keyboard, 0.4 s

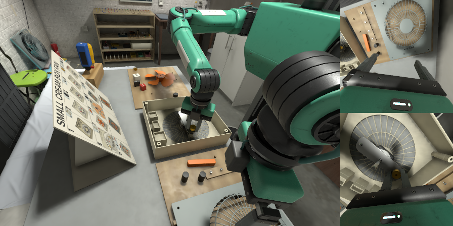R 128 445 424, 0 100 0, 93 0 -36, 24. L 148 287 122, 1 100 -1, -14 -1 -99, 110. Base. Camera 1302, 5 66 75, 100 -8 0

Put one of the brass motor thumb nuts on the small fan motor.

R> f2 s1 x24
